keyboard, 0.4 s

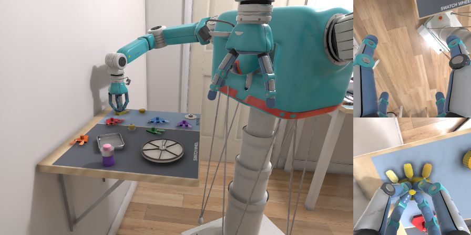R -249 360 969, 0 100 -1, 43 -1 -90, 7, tips 0 -10 123, 10 0 123, 0 11 123, -11 0 123. L 138 118 443, 1 100 1, -41 0 91, 126, tips 0 73 123, 73 0 123, 0 -73 123, -73 0 123. Base. Camera 383, 1 38 93, 100 -3 0

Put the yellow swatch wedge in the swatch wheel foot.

R> r26 s2 x7 thumb 0 3 -2 index -3 0 -2 middle 0 -4 -3 ring 4 0 -2
